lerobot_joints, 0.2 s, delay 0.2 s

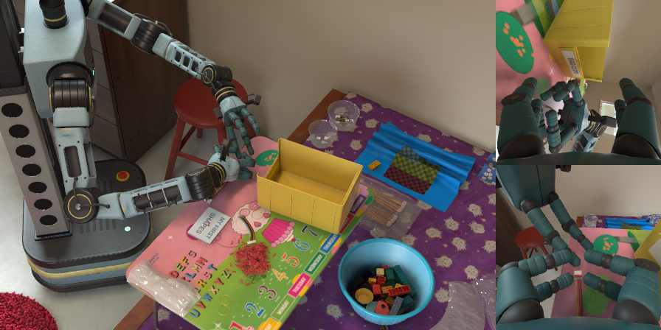R joints -8 46 19 104 102 -66 32, 497 -323 760, 58 71 -41, 77 -63 0, 13, tips 19 -14 109, 19 14 109, -19 14 109, -19 -14 109. L joints 59 -17 -60 55 -105 31 -34, 516 -327 822, 22 -93 -28, 7 -27 96, 112, tips 19 66 131, 19 -66 131, -19 -66 131, -19 66 131. Torso joints 483. Camera 274 -1676 2259, 12 66 -75, 98 -18 0
{"right_j1.pos": -8.0, "right_j2.pos": 46.3, "right_j3.pos": 19.5, "right_j4.pos": 104.0, "right_j5.pos": 102.3, "right_j6.pos": -65.5, "right_j7.pos": 31.7, "right_grip.pos": 11, "right_thumb_x.pos": 18.6, "right_thumb_y.pos": -14.5, "right_thumb_z.pos": 108.8, "right_index_x.pos": 18.6, "right_index_y.pos": 14.5, "right_index_z.pos": 108.8, "right_middle_x.pos": -18.6, "right_middle_y.pos": 14.2, "right_middle_z.pos": 109.2, "right_ring_x.pos": -18.6, "right_ring_y.pos": -14.5, "right_ring_z.pos": 109.2, "left_j1.pos": 58.7, "left_j2.pos": -17.3, "left_j3.pos": -59.9, "left_j4.pos": 55.2, "left_j5.pos": -104.9, "left_j6.pos": 31.2, "left_j7.pos": -33.9, "left_grip.pos": 100, "left_thumb_x.pos": 18.6, "left_thumb_y.pos": 66.1, "left_thumb_z.pos": 131.0, "left_index_x.pos": 18.6, "left_index_y.pos": -66.1, "left_index_z.pos": 131.0, "left_middle_x.pos": -18.6, "left_middle_y.pos": -66.1, "left_middle_z.pos": 131.1, "left_ring_x.pos": -18.6, "left_ring_y.pos": 66.1, "left_ring_z.pos": 131.0, "t1.pos": 482.7}

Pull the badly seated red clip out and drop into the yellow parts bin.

{"right_j1.pos": -6.4, "right_j2.pos": 46.1, "right_j3.pos": 17.6, "right_j4.pos": 102.2, "right_j5.pos": 102.7, "right_j6.pos": -66.2, "right_j7.pos": 29.5, "right_grip.pos": 11, "right_thumb_x.pos": 18.6, "right_thumb_y.pos": -15.0, "right_thumb_z.pos": 109.1, "right_index_x.pos": 18.6, "right_index_y.pos": 14.6, "right_index_z.pos": 108.7, "right_middle_x.pos": -18.6, "right_middle_y.pos": 14.3, "right_middle_z.pos": 109.2, "right_ring_x.pos": -18.6, "right_ring_y.pos": -14.1, "right_ring_z.pos": 109.0, "left_j1.pos": 57.4, "left_j2.pos": -17.7, "left_j3.pos": -61.3, "left_j4.pos": 55.0, "left_j5.pos": -106.7, "left_j6.pos": 29.2, "left_j7.pos": -32.6, "left_grip.pos": 100, "left_thumb_x.pos": 18.6, "left_thumb_y.pos": 66.1, "left_thumb_z.pos": 131.0, "left_index_x.pos": 18.6, "left_index_y.pos": -66.2, "left_index_z.pos": 131.0, "left_middle_x.pos": -18.6, "left_middle_y.pos": -66.5, "left_middle_z.pos": 130.8, "left_ring_x.pos": -18.6, "left_ring_y.pos": 66.2, "left_ring_z.pos": 131.0, "t1.pos": 482.7}
